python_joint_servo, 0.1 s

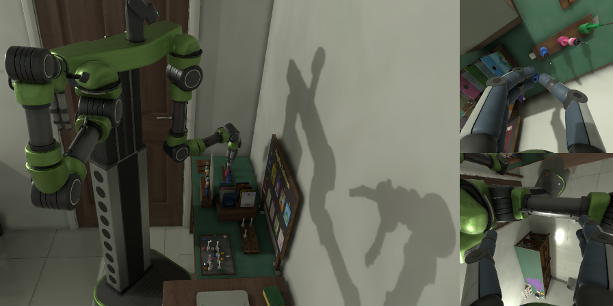R joints 58 78 109 4 108 -3, 188 -404 1668, -23 36 -90, 56 -71 -43, 126, tips 0 -75 146, 12 74 147, -12 74 147. L joints 74 -11 105 -17 -58 -154, 154 583 925, -2 -1 -100, -10 99 -1, 5, tips 0 12 146, 12 -10 147, -12 -10 146. Torso joints 797. Base. Camera 1021 -940 2165, -42 71 -56, 83 55 9
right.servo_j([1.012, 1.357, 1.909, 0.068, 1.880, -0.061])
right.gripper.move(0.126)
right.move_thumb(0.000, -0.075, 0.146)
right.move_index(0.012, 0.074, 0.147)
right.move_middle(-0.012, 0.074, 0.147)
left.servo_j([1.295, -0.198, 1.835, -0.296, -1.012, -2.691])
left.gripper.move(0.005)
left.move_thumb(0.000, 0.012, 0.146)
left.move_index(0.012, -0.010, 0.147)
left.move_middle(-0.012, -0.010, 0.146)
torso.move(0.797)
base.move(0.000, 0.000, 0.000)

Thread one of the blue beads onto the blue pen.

right.servo_j([1.011, 1.357, 1.908, 0.068, 1.881, -0.060])
left.servo_j([1.346, -0.174, 1.773, -0.273, -0.930, -2.714])
left.gripper.move(0.000)
left.move_thumb(0.000, 0.010, 0.145)
left.move_index(0.012, -0.007, 0.146)
left.move_middle(-0.012, -0.008, 0.146)
